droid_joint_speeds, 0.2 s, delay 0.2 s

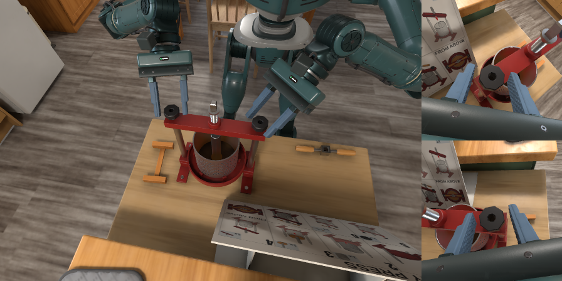R joints 50 54 -34 126 -128 84 37, 505 -224 1052, 71 17 -69, 25 -97 1, 50. L joints 67 23 -57 110 -127 77 28, 506 -27 1050, 51 -52 -68, -71 -70 1, 50. Torso joints 384. Base. Camera 806 -61 1472, -49 -13 -86, -19 98 -4

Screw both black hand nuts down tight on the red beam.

[0.22, -0.02, -0.07, -0.24, 0.48, 0.10, -0.76, 0.55, 0.23, -0.27, -0.03, -0.31, 0.16, 0.55, 0.43, 0.55, 0.000, 0.000, 0.000, 0.00]
